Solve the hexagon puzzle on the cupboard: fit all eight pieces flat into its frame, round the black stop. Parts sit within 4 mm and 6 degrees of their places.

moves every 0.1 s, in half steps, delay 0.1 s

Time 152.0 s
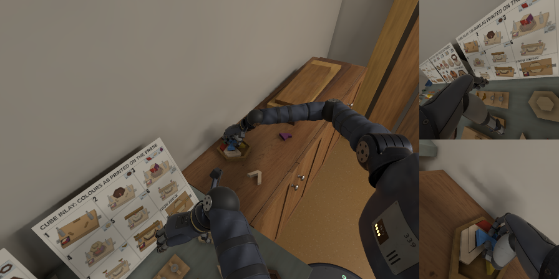C542 R512701461499600501413498550004t518533606i519559608m507545562r490543556l478542551e615646447 L472652323500600500600500490096t515512623i521394624m504394625r487393622l472396602e522605243

R500512500
R499512502
R500510500t501507497i501490495
R500506500
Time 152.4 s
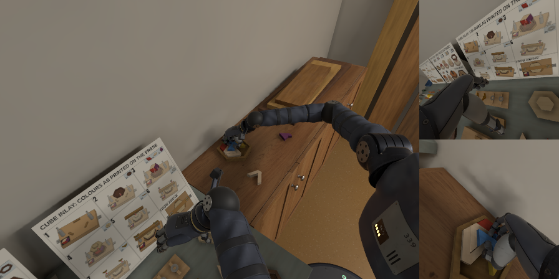C542 R512704462499600501413498550004t518533606i519559608m507545562r490543556l478542551e614648447 L472652323500600500600500490096t515512623i521394624m504394625r487393622l472396602e522605243

hold
hold
hold
Rt500504498i500495497
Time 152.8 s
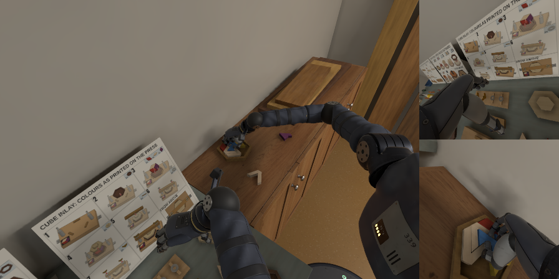C542 R512704462499600501413498550004t519532607i519558608m507545562r490543556l478542551e614648447 L472652323500600500600500490096t515512623i521394624m504394625r487393622l472396602e522605243

Rt500500499i500499500
Rt500498500i500502500
Rt500497500i500503500
Rt500497500
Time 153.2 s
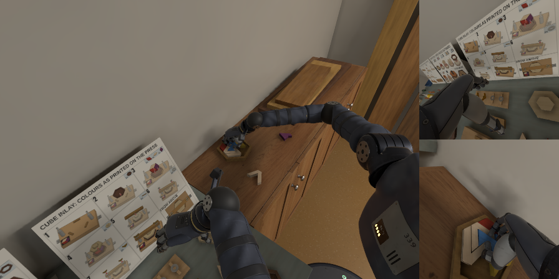C542 R512704462499600501413498550006t518531607i519559608m507545562r490543556l478542551e614648447 L472652323500600500600500490096t515512623i521394624m504394625r487393622l472396602e522605243

Rt499500500i500503500m500499505r500498504l501498502
Ri499502500m500498507r500499503l501497503
Rm500498507r500498507l500498506
Rm500500506
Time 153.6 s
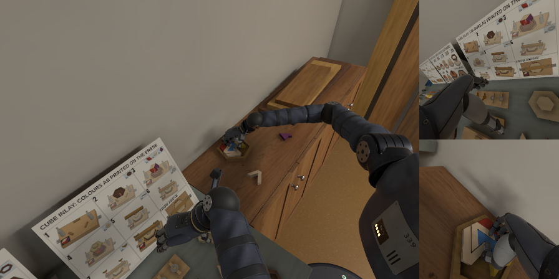C542 R512704462499600501413498550008t518530607i518563608m507543569r490542560l479539554e614648447 L472652323500600500600500490096t515512623i521394624m504394625r487393622l472396602e522605243

Rr500499504
hold
Rr500500501l501500501
hold
hold
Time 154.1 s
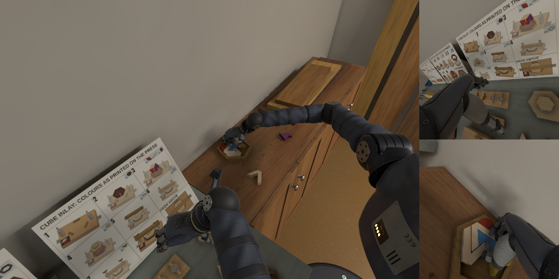C542 R512704462499600501413498550008t518531607i518563608m507544572r490541564l479539558e614648447 L472652323500600500600500490096t515512623i521394624m504394625r487393622l472396602e522605243

hold
R500490500
R503480500t500496500i500504500
R507474500500498500500t499488501i499512499m500500501r500500501l500500501
R515476504500494500500t498482505i498517504
R522482507500492500500t498486504i498514504m500500501r500499501e522458507
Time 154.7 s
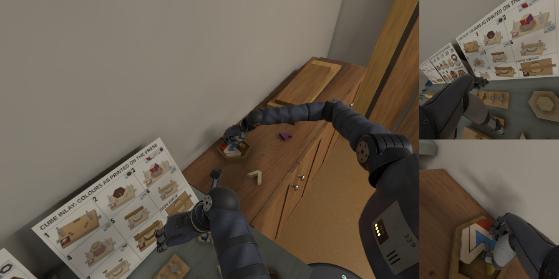C542 R514699462499600501412498548024t517520609i517574609m507544573r490541565l479539559e616642448 L472652323500600500600500490096t515512623i521394624m504394625r487393622l472396602e522605243

R531492506500490500500m500500501r500499501e530486500
R537498508498488499500
R556500515498482499500e555570477
R582500522500474500500e575592461
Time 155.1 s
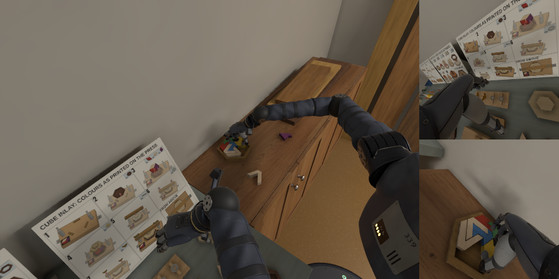C542 R520698464499600501409499541035t515512611i515581612m507544574r490540566l479539559e625647446 L472652323500600500600500490096t515512623i521394624m504394625r487393622l472396602e522605243

R604502528500468500500
R613500530500464500500
R615500530500462497500
R614500528500462497500
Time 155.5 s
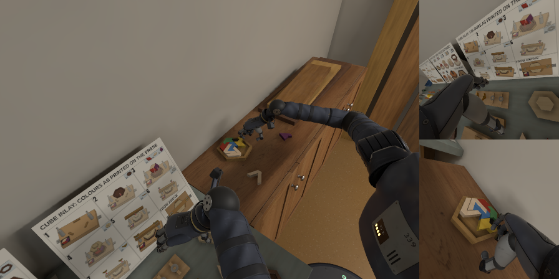C542 R542698470498600500402498518035t515512611i515581612m507544574r490540566l479539559e642660436 L472652323500600500600500490096t515512623i521394624m504394625r487393622l472396602e522605243

R614500528500462497500
R614502528500462497500
R609502528498464499500
R601500526498466499500
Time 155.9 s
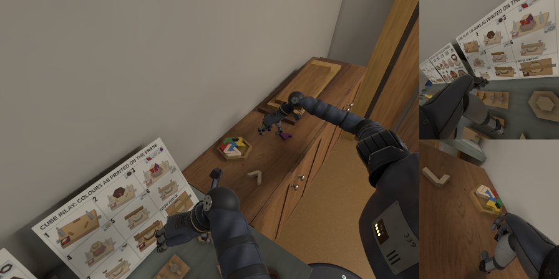C542 R567698476499600501400499490035t515512611i515581612m507544574r490540566l479539559e651663430 L472652323500600500600500490096t515512623i521394624m504394625r487393622l472396602e522605243

R584502521500472497500
R564508515500478497500e513488500
R540510510498486499500
R521508506498492499500
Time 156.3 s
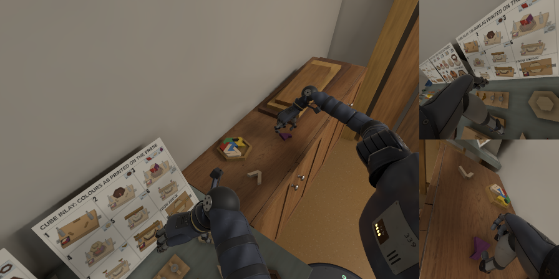C542 R584699480499600500404499472035t515512611i515581612m507544574r490540566l479539559e654662429 L472652323500600500600500490096t515512623i521394624m504394625r487393622l472396602e522605243

R507506500
hold
hold
R500500500
